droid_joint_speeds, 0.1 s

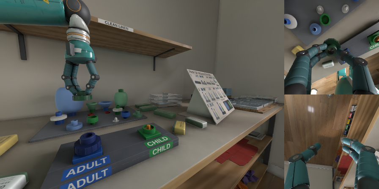R joints 114 101 -80 121 104 -85 -11, 431 -336 127, 0 0 -100, 55 84 0, 56, tips 0 -37 146, 12 36 147, -12 36 147. L joints 96 92 -49 120 -75 98 -30, 433 297 165, 0 0 -100, 10 -99 0, 22, tips 0 20 145, 12 -19 147, -12 -19 146. Torso joints 359. Base. Camera 181 24 184, 96 26 -11, 26 -97 0

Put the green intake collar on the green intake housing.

[-0.01, -0.01, 0.00, 0.00, -0.01, 0.01, 0.01, 0.55, 0.000, 0.000, 0.000, 0.000, 0.000, 0.000, 0.000, 0.000, 0.000, 0.24, -0.51, -0.07, -0.02, -0.06, 0.11, 1.96, 0.94, 0.000, 0.000, 0.000, 0.000, 0.000, 0.000, 0.000, 0.000, 0.000, 0.003, 0.000, 0.000, 0.00]
